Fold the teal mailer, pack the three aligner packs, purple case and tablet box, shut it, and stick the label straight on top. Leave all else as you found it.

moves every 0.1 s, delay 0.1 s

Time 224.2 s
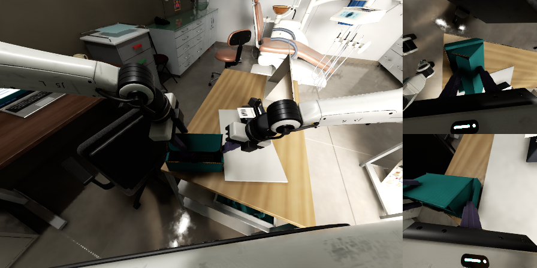C550 R521612323462589525592538504000e615528288 L485598323521593529502470596054e405509280 E493550

L501512496512500499500
L500513496511500499500
L500515496512500500500e502514507
L500515496512500500500e504516508
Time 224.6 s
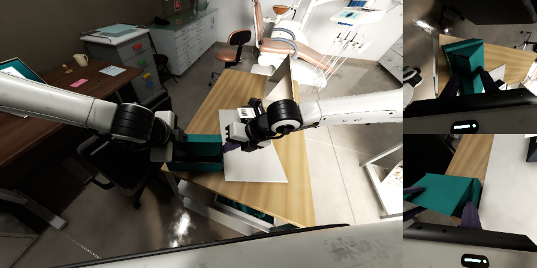C550 R521612323462589525592538504000e615528288 L485602321522587545501454589054e404511281 E493550

L500511495501501500500
L500507494487501501500
L500505494480500501500
L500506493479499500500
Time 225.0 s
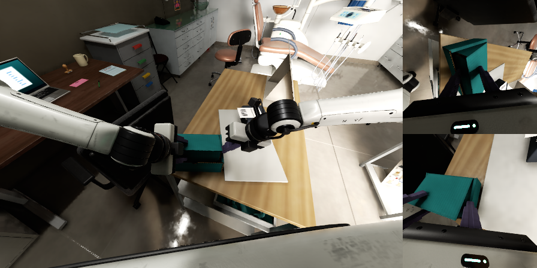C550 R521612322462589525592538504000e616528288 L485607319522583551502447585054e405512282 E493550

L500508493480500500500
L501509493480500501500
L501511493482500501500
L501513493485500500500
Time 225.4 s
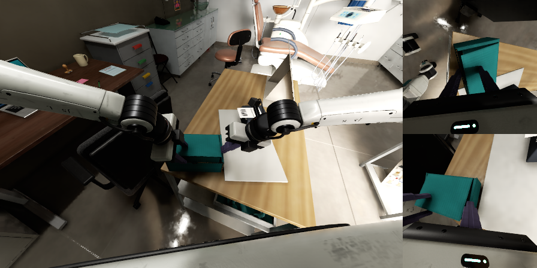C550 R521612322462589525592538504000e615528288 L485609315521595522502477597054e407510282 E493550

L501515493488501500500
L501516493491501500500
L501517493
L501517494
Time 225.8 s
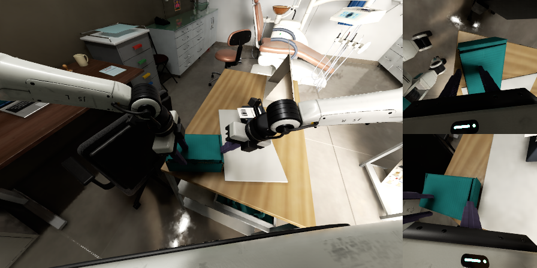C550 R521612323463589525593538503000e615528288 L485611315521597509502491600054e407514284 E493550

hold
hold
hold
hold
